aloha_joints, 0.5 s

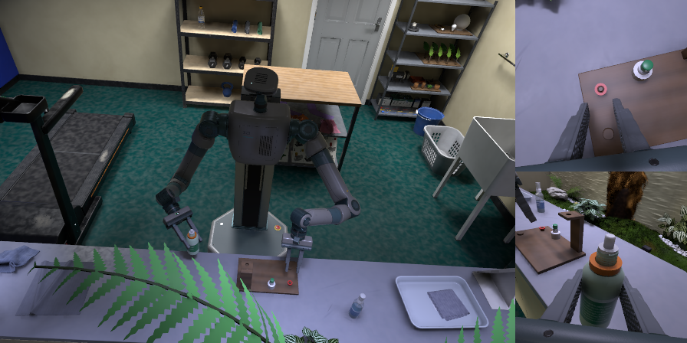R joints -2 23 14 125 -112 68 -34, 560 -255 129, 69 62 -38, 67 -74 0, 53. L joints 45 34 -49 114 -138 100 50, 626 196 77, 36 -3 -93, -8 -100 0, 38. Torso joints 685. Base. Camera 1502 -27 1388, -76 2 -65, -3 100 7
[0.788, 0.602, -0.853, 1.981, -2.405, 1.739, 0.870, 0.29, -0.039, 0.410, 0.239, 2.180, -1.962, 1.180, -0.588, 0.41, 0.685, 0.000, 0.000, 0.000]

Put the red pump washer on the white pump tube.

[0.781, 0.562, -0.882, 1.837, -2.451, 1.636, 0.808, 0.29, -0.039, 0.410, 0.239, 2.180, -1.962, 1.180, -0.588, 0.33, 0.685, 0.000, 0.000, 0.000]
